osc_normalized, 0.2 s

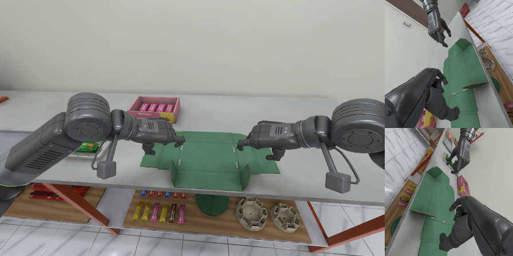R 486 -153 879, 31 0 -95, 31 95 10, 41, tips 15 9 118, 15 87 122, 6 43 75, -10 40 67, -22 39 60. L 488 111 879, 31 0 -95, -31 95 -10, 41, tips 15 -6 123, 15 -80 113, 6 -44 75, -10 -40 66, -21 -39 60. Base. Head 4 28. Camera 203 6 1220, 75 6 -66, 7 -100 -2

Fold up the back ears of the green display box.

[0.108, -0.041, -0.033, 0.049, 0.049, -0.205, 0.42, 0.003, 0.039, -0.021, 0.007, -0.051, -0.051, 0.000, 0.000, 0.000, 0.000, 0.000, 0.000, 0.000, 0.000, 0.000, 0.107, 0.040, -0.035, -0.037, 0.047, 0.215, 0.41, 0.007, -0.050, -0.070, 0.008, 0.036, 0.000, 0.000, 0.000, 0.000, 0.000, 0.000, 0.000, 0.000, 0.000, 0.000, 0.000, 0.000, 0.000, 0.000, 0.000]
